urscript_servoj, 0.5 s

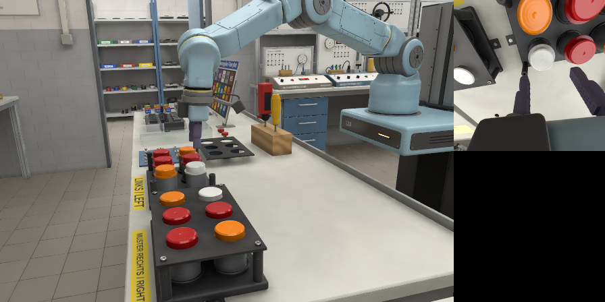R joints -17 66 3 50 -25 71 0, 734 214 141, 7 -1 -100, 2 -100 1, 55. Torso joints 574. Base. Camera 831 952 335, -21 -94 -28, -97 23 -3
servoj([-0.2939, 1.1470, 0.0586, 0.8732, -0.4390, 1.2424, -0.0020])
rq_move(59)
set_torso([0.574])
set_base([0.000, 0.000, 0.0000])

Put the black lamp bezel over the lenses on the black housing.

servoj([-0.2917, 1.1547, 0.0631, 0.8734, -0.4413, 1.2339, 0.0031])
set_torso([0.584])
